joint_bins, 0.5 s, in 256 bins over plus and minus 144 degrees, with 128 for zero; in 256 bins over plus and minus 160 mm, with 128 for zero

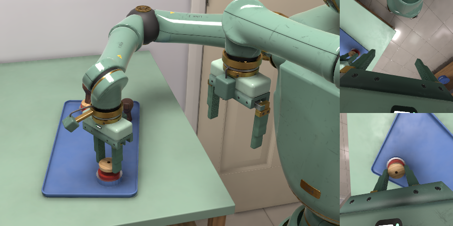R joints 104 48 -92 95 -124 109 0, 548 -266 51, 0 0 -100, 19 -98 0, 43. L joints 135 8 -93 95 -92 108 -129, 411 -28 229, 0 0 -100, 0 100 0, 110. Torso joints 232. Base. Camera 1018 554 775, -52 -67 -53, -80 60 3

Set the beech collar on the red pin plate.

127 128 128 128 128 127 129 75 128 128 128 128 128 128 128 255 128 128 128 128
